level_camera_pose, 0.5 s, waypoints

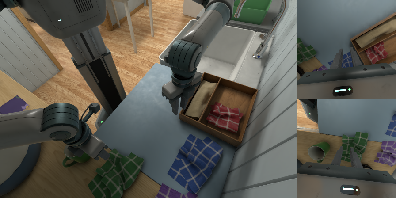R -230 543 159, 1 100 0, 83 -1 -55, 30. L 69 516 319, 0 100 0, 83 0 56, 30. Base. Camera 669, -9 81 59, 99 11 0
R442636290501600500583499445030 L517629330500600500583500556030 B500500500

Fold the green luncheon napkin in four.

R432635280500600501583500445030 L497629324501600500591500542030
